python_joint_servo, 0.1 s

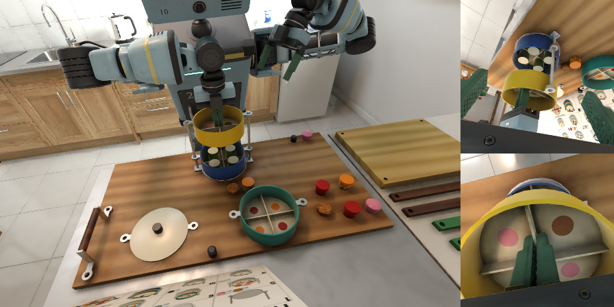R joints 139 15 -91 106 -70 89 -89, 399 1 1035, 0 0 -100, 1 100 0, 2. L joints 134 70 -60 136 124 -83 9, 324 196 1150, 22 -50 -84, 92 40 0, 110. Torso joints 393. Base. Camera 973 -30 1410, -75 8 -66, 16 98 -7
right.servo_j([2.419, 0.254, -1.588, 1.847, -1.216, 1.547, -1.549])
right.gripper.move(0.002)
left.servo_j([2.343, 1.224, -1.045, 2.373, 2.168, -1.446, 0.165])
left.gripper.move(0.110)
torso.move(0.393)
base.move(0.000, 0.000, 0.000)

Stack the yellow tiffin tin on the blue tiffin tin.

right.servo_j([2.376, 0.254, -1.618, 1.871, -1.268, 1.512, -1.534])
right.gripper.move(0.000)
